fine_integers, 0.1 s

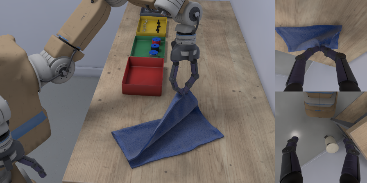R 283 22 967, 0 0 -100, 0 100 0, 126, tips 0 -74 146, 0 74 147. L 315 569 1036, 19 -13 -97, 31 95 -6, 0, tips 0 5 146, 0 -11 146. Camera 851 -51 1603, -63 51 -58, 63 78 0
28329,2200,96744,2,-31387,40,12610,0,-7438,14612,0,7362,14674,31454,56921,103595,4576,28939,-1444,0,0,530,14597,0,-1123,14650

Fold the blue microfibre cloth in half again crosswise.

28292,2199,96759,3,-31401,25,12610,0,-7436,14613,0,7360,14675,30599,56806,103932,4577,28935,-1440,0,0,-2585,12448,0,3413,11294
